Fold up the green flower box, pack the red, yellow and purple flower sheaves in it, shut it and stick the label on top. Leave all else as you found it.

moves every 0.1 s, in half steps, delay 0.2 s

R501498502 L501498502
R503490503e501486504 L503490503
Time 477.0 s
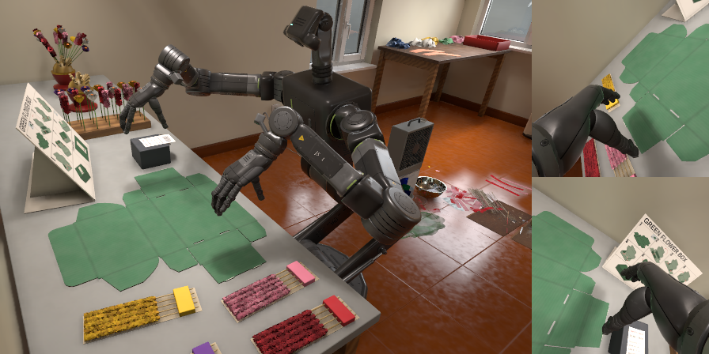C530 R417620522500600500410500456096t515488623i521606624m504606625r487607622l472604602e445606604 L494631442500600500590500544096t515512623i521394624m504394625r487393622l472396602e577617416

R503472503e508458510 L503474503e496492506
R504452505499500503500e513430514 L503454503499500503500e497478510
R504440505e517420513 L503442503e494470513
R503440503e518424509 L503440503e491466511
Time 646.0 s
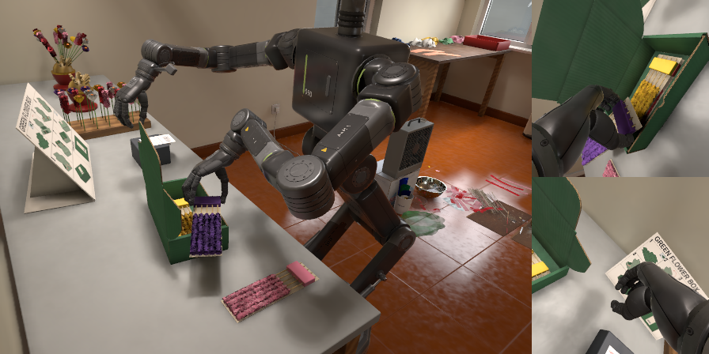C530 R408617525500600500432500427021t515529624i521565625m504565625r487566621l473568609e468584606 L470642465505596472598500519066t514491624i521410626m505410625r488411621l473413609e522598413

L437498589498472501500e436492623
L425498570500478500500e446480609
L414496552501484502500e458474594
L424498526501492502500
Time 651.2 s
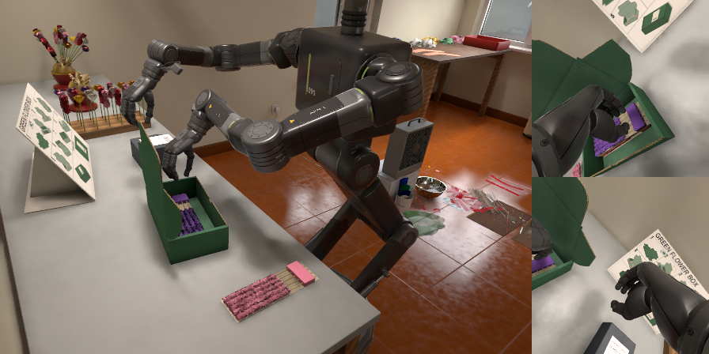C530 R415617534500600500431500427021t515529624i521565625m504565625r487566621l473568609e476583616 L452642498507598484590500543017t515468623i521436625m504435625r488434622l472432609e514593449

B478491498
Lt500501500
hold
hold
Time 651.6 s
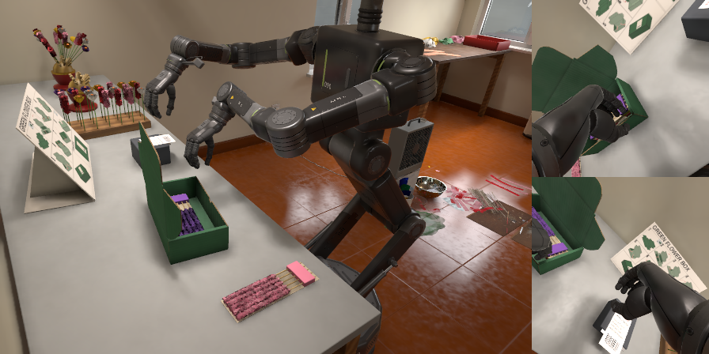C530 R424617545499600499431499428021t515529624i521565625m504565625r487566621l473568609e483584624 L460641509507598484590501543022t515471625i521434626m504435626r488434622l472432609e521593458

hold
hold
hold
hold
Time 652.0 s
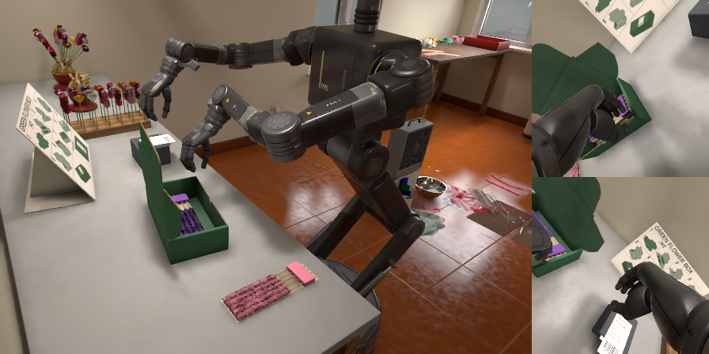C530 R422618543500600500431500428021t515529624i521565625m504565625r487566621l473568609e483584624 L459642507508598484590500543022t515472625i521434626m504435626r488434622l472432609e521593458

hold
hold
hold
hold
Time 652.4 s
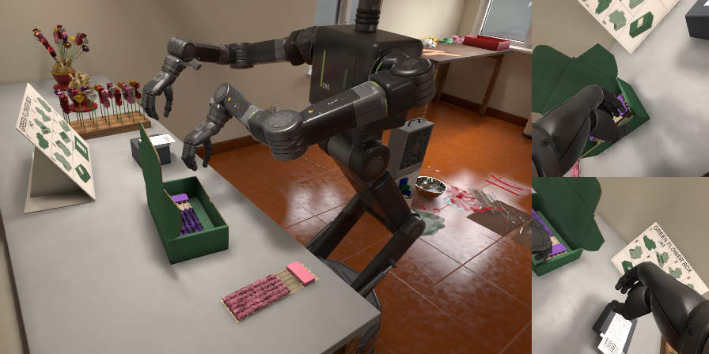C530 R423618543500600500431500428021t515529624i521565625m504565625r487566621l473568609e483584624 L459642507508598484590500543022t515472625i521434626m504435626r488434622l472432609e521593458

R497500491492500503500 L509498489506500504500t500503500i500497500m500497500r499497500l500497500
R489504474487500505500 L514500474512500511500
R479510456477502506500 L521502451520498516500i500498500r500498500l500498500
R472512444471502508500 L526504440528498520500
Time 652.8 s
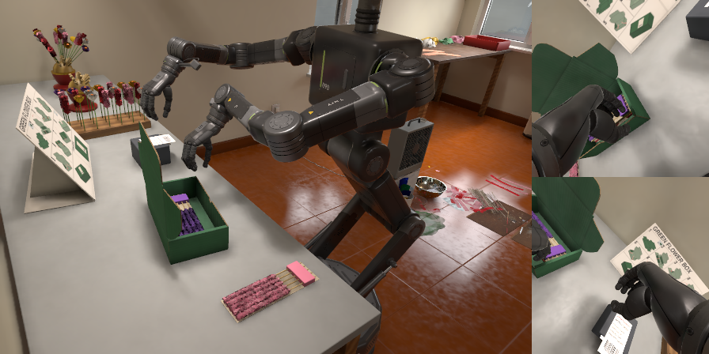C530 R421618542499600496431496428021t515529624i521565625m504565625r487566621l473568609e483585623 L460642505505599488590501543027t515474625i521432626m504433626r487432622l472430609e523594453

R467518439465502510500 L532506432531498523500
R467516439463502510500 L532506432532498525500e578528400
R467516441463504508500 L531504435532498525500e582522407
R467516441465504510500 L529504437531498523500
